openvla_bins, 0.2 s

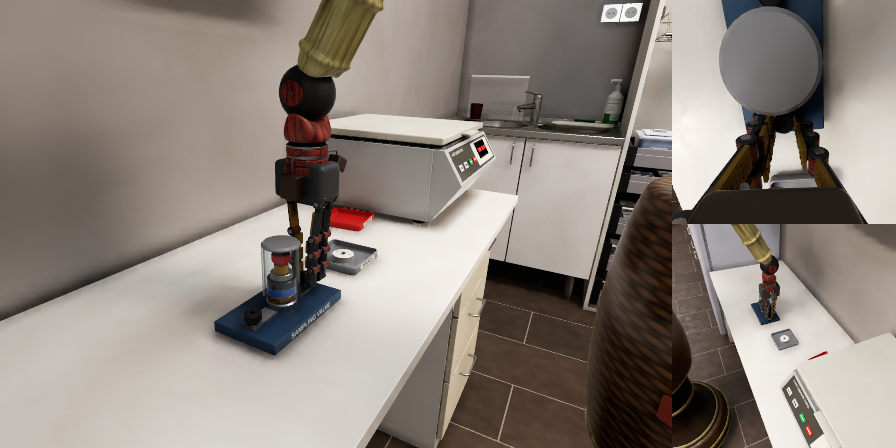R -49 73 701, -3 95 32, -84 -20 51, 23. Base. Camera 1112, 2 -94 -34

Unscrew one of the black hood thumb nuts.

129 128 128 131 42 99 35 128 128 128
